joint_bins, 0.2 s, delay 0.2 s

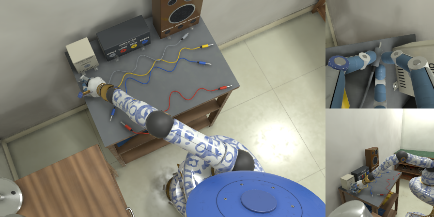R joints -48 63 -18 75 -27 -10 104, 677 448 19, 67 43 -61, 72 -56 40, 13, tips 0 -15 146, 10 6 144, -14 9 146. Torso joints 551. Base. Camera -1 332 1570, 27 -11 -96, -36 -93 0

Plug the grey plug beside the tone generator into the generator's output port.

160 125 168 126 80 125 124 29 128 127 128 130 128 128 126 129 128 128 128 128 128
